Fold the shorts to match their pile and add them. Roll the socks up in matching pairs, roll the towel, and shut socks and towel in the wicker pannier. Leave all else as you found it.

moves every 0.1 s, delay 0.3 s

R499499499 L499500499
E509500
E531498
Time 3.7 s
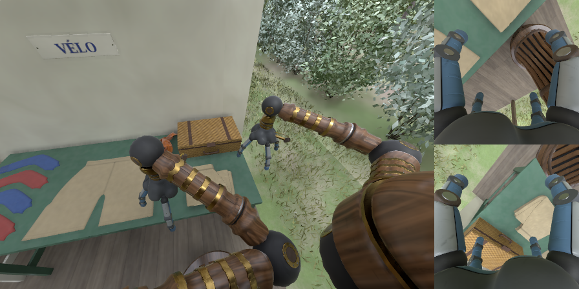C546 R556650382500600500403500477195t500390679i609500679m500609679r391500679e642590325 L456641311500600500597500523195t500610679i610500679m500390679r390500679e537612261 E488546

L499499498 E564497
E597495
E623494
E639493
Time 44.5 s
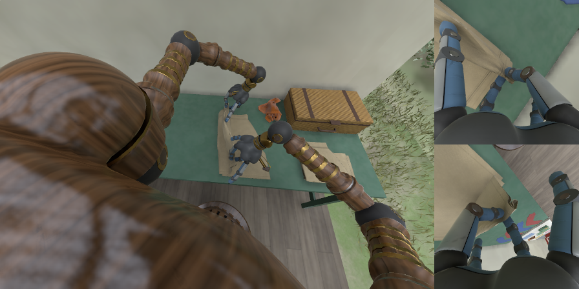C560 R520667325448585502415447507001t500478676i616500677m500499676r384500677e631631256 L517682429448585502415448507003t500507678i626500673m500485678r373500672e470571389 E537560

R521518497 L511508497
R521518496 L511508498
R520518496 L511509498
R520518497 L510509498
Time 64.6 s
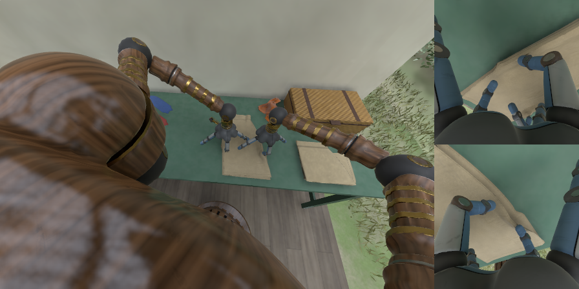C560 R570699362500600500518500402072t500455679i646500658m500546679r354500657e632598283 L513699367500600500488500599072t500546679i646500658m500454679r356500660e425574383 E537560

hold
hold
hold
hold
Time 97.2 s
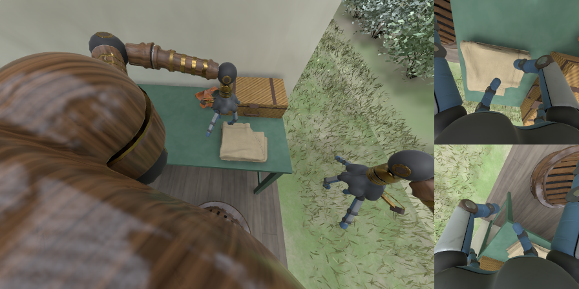C560 R632661289503600500405502530050t500465679i646500657m500535679r354500657e662601189 L510661384500600500419500559049t500534679i646500657m500465679r354500658e408567377 E537560

R512499491500515501500e501490492 L501499500500496500500
R507499494500509501500e500496495 L501499499500498500500
R502499497500503500500
hold
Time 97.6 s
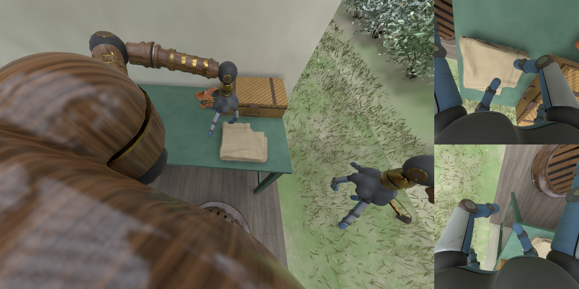C560 R640660284501600500416501555050t500465679i646500657m500535679r354500657e662598183 L510660385500600500415500552049t500534679i646500657m500465679r354500658e408567377 E537560

hold
hold
B500502500
B499506502
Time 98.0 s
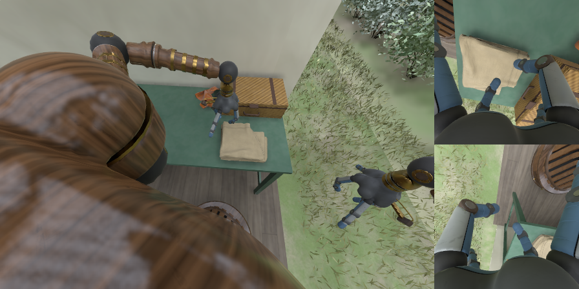C560 R641660283500600500419500559050t500465679i646500657m500535679r354500657e662597181 L511660385500600500414500551049t500534679i646500657m500465679r354500658e409567377 E537560

B498510504
B497515505
B496519506
B495523507
B495527509
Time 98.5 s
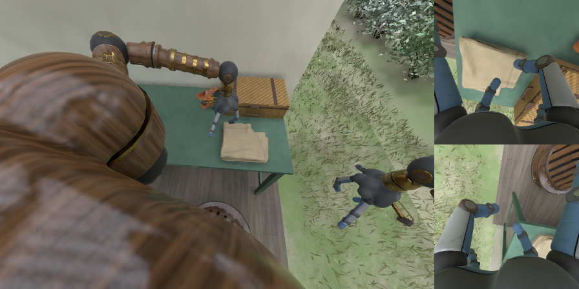C560 R640660283500600500419500559050t500465679i646500657m500535679r354500657e661597182 L510660385500600500414500551049t500534679i646500657m500465679r354500658e408567378 E537560

B494531510
B493535512
L498500500 B493539513
B492542514
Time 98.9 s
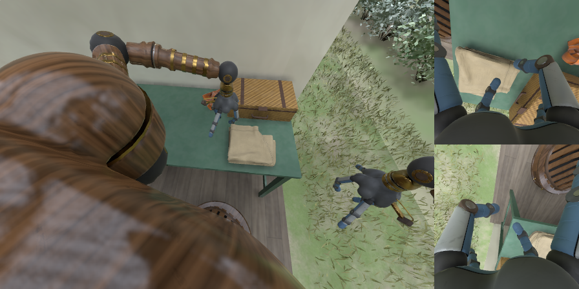C560 R640660283500600500419500559050t500465679i646500657m500535679r354500657e660597183 L510660385500600500414500551049t500534679i646500657m500465679r354500658e406567378 E537560

B491545515
B490549516
B490552517
B489555518
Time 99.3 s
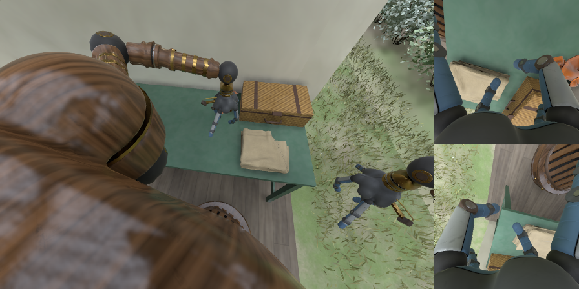C560 R640660283500600500419500559050t500465679i646500657m500535679r354500657e659597183 L510660385500600500414500551049t500534679i646500657m500465679r354500658e405567378 E537560

B488557519
B488560520
B488562520
B487564521
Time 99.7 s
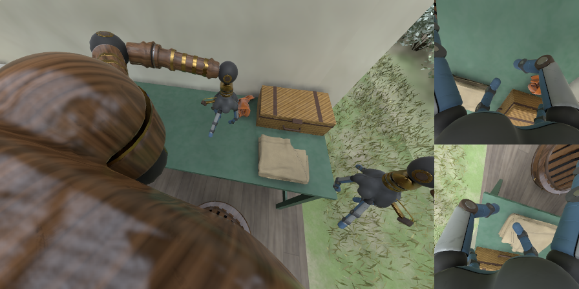C560 R640660283500600500419500559050t500465679i646500657m500535679r354500657e661597181 L510660385500600500414500551049t500534679i646500657m500465679r354500658e408567377 E537560

B486566522
B486568523
B486569523
B486570523
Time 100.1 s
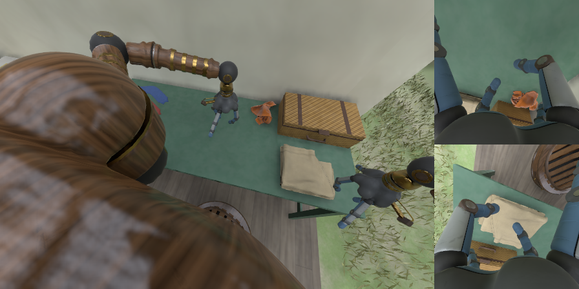C560 R641660283500600500419500559050t500465679i646500657m500535679r354500657e661596181 L510660385500600500414500551049t500534679i646500657m500465679r354500658e408567377 E537560

B485571523
B485572524
B485572524
B485572524
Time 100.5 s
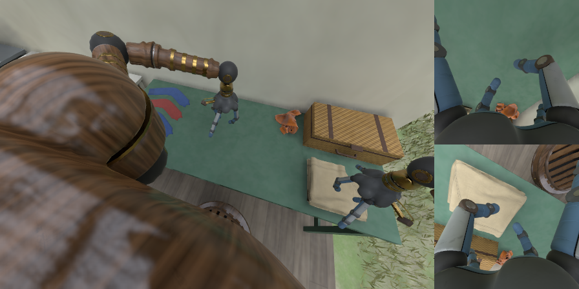C560 R641660283500600500419500559050t500465679i646500657m500535679r354500657e658596184 L510660384500600500414500551049t500534679i646500657m500465679r354500658e404567378 E537560

B485571524
B485571524
B486571523
B486570523
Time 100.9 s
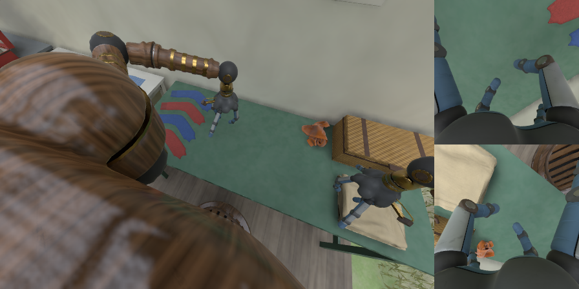C560 R641660283501600500419500559050t500465679i646500657m500535679r354500657e658596184 L511660384500600500414500551049t500534679i646500657m500465679r354500658e404567378 E537560

B486568523
B486567522
B487566521
B487564521
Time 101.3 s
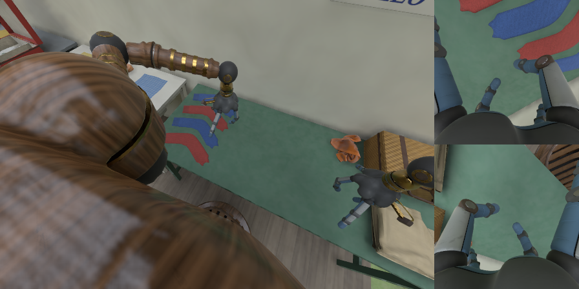C560 R641660283501600500419501559050t500465679i646500657m500535679r354500657e662596181 L511660384500600500414500551049t500534679i646500657m500465679r354500658e409567377 E537560

B487561521
B488559520
B489556518
B489554517
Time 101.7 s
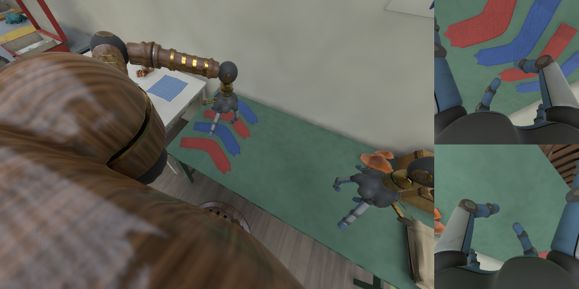C560 R641660283501600500419501559050t500465679i646500657m500535679r354500657e662596181 L511660384500600500414500551049t500534679i646500657m500465679r354500658e409567377 E537560

B490551517
B491548516
B491544515
B492541514
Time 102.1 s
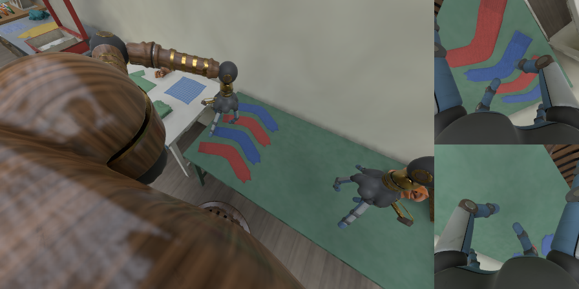C560 R641660283501600500419501559050t500465679i646500657m500535679r354500657e662596181 L511661384500600499414501551049t500534679i646500657m500465679r354500658e409567377 E537560

B493537512
B493534511
B494530510
B495526509
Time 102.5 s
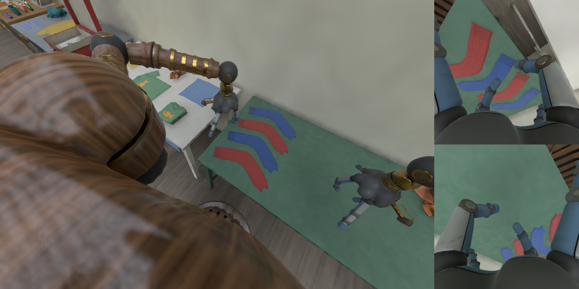C560 R641660283501600500419501559050t500465679i646500657m500535679r354500657e662596181 L511661384500600499414501551049t500534679i646500657m500465679r354500658e409567377 E537560

B496521507
B497517506
B498513504
B498509503
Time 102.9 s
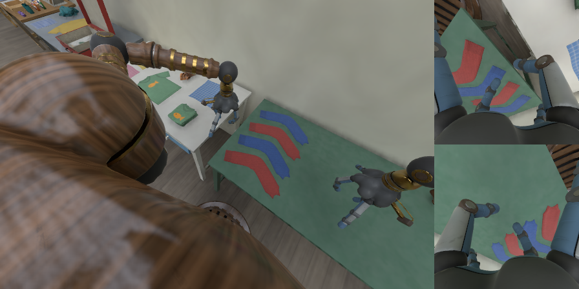C560 R641660283501600500419501559050t500465679i646500657m500535679r354500657e662596181 L511660385500600500414501551049t500534679i646500657m500465679r354500658e409567377 E537560

B499505501
hold
hold
hold
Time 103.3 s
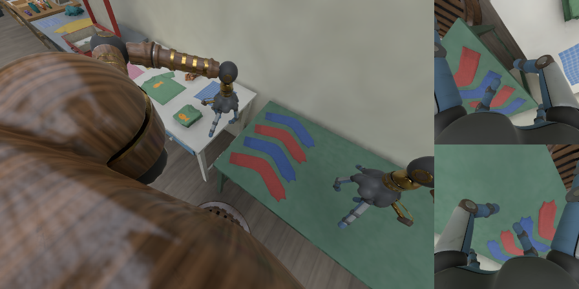C560 R641660283501600500419501559050t500465679i646500657m500535679r354500657e662596181 L511661384500600499414501551049t500534679i646500657m500465679r354500658e409567377 E537560

hold
hold
hold
E492499
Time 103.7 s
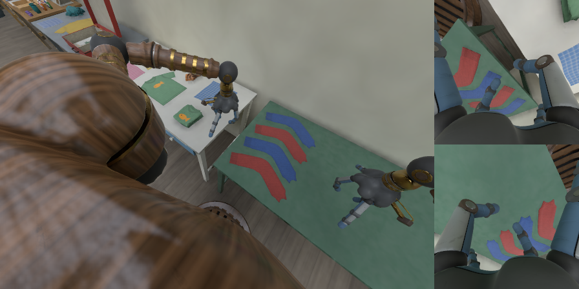C560 R641660283501600500419500559050t500465679i646500657m500535679r354500657e662596181 L511660385500600500414500551049t500534679i646500657m500465679r354500658e409567377 E537560

E468497
E435493
E405489
E389487
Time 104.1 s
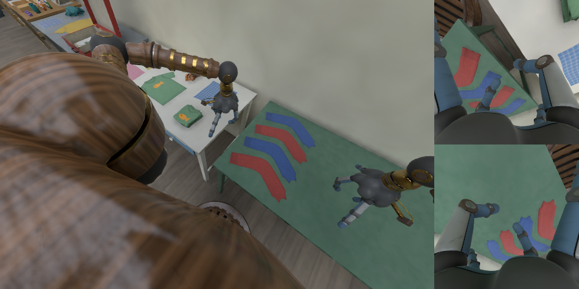C560 R640660284501600500419500559050t500465679i646500657m500535679r354500657e662597182 L510660385500600500414500551049t500534679i646500657m500465679r354500658e408567377 E537560

E393488
E415491
hold
hold
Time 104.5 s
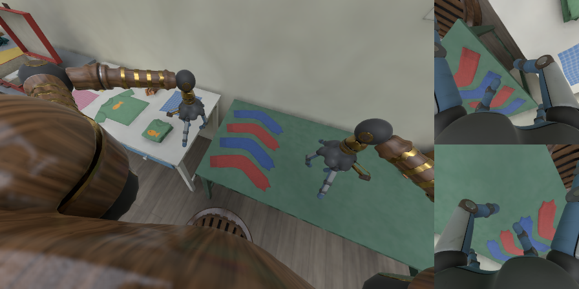C558 R616661326500600500404500528050t500465679i646500657m500535679r354500657e670597238 L459661378500600500402500519049t500534679i646500657m500465679r354500658e366567336 E517558

hold
hold
hold
hold
